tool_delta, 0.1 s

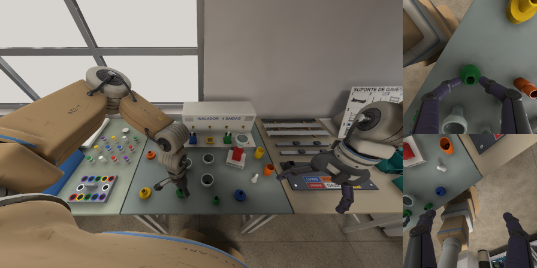R 298 380 146, -6 100 -8, 81 0 -59, 126, tips 0 -74 146, 0 74 147. L -87 573 232, -1 100 -1, -63 0 78, 33, tips 0 25 146, 0 -25 146. Base. Head 21 45. Camera 616, 0 72 70, 100 0 0

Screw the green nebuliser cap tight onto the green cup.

R500500500t500500500i500500500 L500500505500500500493t500496500i500504499 B500500500
